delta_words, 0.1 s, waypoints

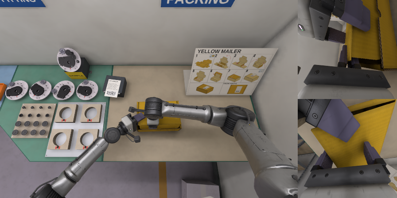R 19 712 170, 1 100 0, 0 0 100, 83. L -38 718 178, 79 24 56, -3 93 -36, 7. Base. Head -11 69. Camera 834, 0 93 36, 100 0 0

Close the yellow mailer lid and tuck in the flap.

R left 1 up 8 near 11 tipaway 0 close 1 L down 3 near 2 tipaway 0 close 7 B500500500 E499500
